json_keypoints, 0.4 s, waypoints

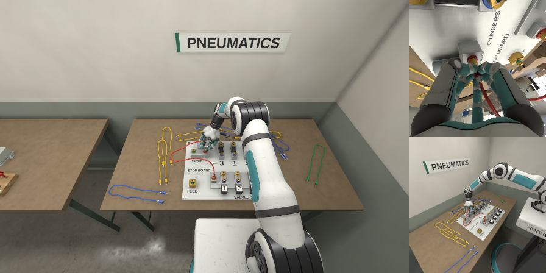R 629 185 93, -34 35 -87, -55 68 49, 7, tips 0 -14 143, 10 -3 145, 6 8 143, -7 8 145, -11 -3 145. Base. Camera 20 188 933, 64 0 -77, 0 -100 0
{"arm": {"points": [669.8, 142.5, 198.0, 636.8, 175.8, 86.7, 622.0, 194.1, 99.8], "thumb": [0.0, -14.0, 143.1], "index": [10.3, -3.4, 145.2], "middle": [6.2, 8.2, 143.2], "ring": [-6.7, 7.6, 144.5], "little": [-11.3, -3.4, 145.5]}, "base": [0.0, 0.0, 0.000]}

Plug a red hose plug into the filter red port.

{"arm": {"points": [670.1, 142.6, 189.9, 643.8, 167.2, 72.4, 615.0, 202.8, 98.1], "thumb": [-2.0, 15.0, 120.2], "index": [-34.7, 8.5, 88.3], "middle": [-13.8, -16.8, 118.2], "ring": [20.3, -29.4, 88.6], "little": [35.6, 5.5, 86.7]}}
